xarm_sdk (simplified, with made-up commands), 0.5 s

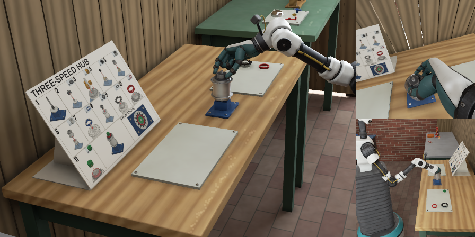R 623 -283 135, 57 46 -68, 62 -78 0, 27, tips 15 18 124, 15 76 125, 7 44 69, -10 40 60, -22 40 54. Base. Camera 751 1228 735, 2 -89 -45, -100 1 -6
arm.set_servo_cartesian([623.4, -282.7, 135.4, -179.7, -47.1, 38.2])
arm.set_gripper_position(237)
arm.move_thumb(15.2, 18.1, 124.3)
arm.move_index(15.1, 75.7, 125.4)
arm.move_middle(6.8, 44.1, 68.9)
arm.move_ring(-9.8, 40.2, 60.3)
arm.move_little(-22.0, 40.2, 54.3)
base.move(0.0, 0.0, 0.0)

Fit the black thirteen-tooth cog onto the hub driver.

arm.set_servo_cartesian([600.1, -332.6, 146.5, -179.8, -42.6, 34.4])
arm.set_gripper_position(382)
arm.move_thumb(15.2, 7.1, 124.3)
arm.move_index(15.1, 86.7, 125.3)
arm.move_middle(5.8, 43.7, 73.3)
arm.move_ring(-10.2, 40.3, 64.9)
arm.move_little(-21.8, 39.6, 57.5)
base.move(0.0, -0.1, 0.0)
